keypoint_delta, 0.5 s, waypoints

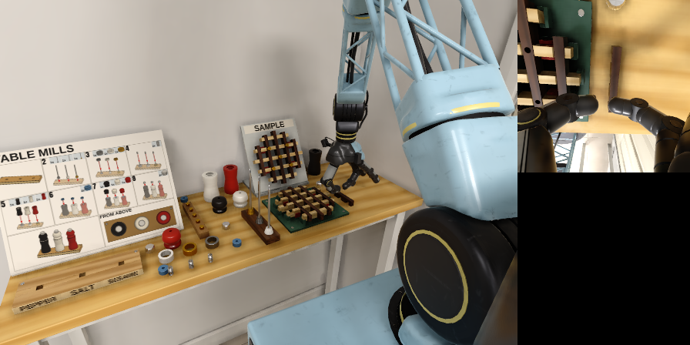R 269 498 875, 4 100 2, 88 -5 46, 12, tips 0 -19 158, 30 125 157, 0 16 160, -30 124 157. Base. Camera 547, 0 44 90, 100 1 0

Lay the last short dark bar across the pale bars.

R518516504494501499502500503i500499500m500500500r500500500 B500500500
